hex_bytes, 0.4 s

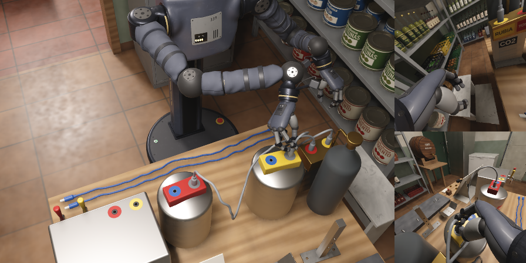R 307 1065 753, 41 79 -46, -75 0 -66, 1, tips 14 40 123, 27 50 124, 5 62 125, -9 40 58, -21 39 53. L 514 1234 1078, -6 97 -22, -73 10 68, 28, tips 15 -25 124, 24 -69 125, 7 -69 125, -10 -40 66, -21 -39 60. Base. Camera 2165, 1 80 60, 100 -1 0

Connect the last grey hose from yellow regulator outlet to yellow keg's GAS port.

7908228D8800800800FFF8148757927EE7CD7DE8017BB7D37F58157EE7FB80F7F1800800800800800800B49800800800800800800800800800800800800800800800800800800
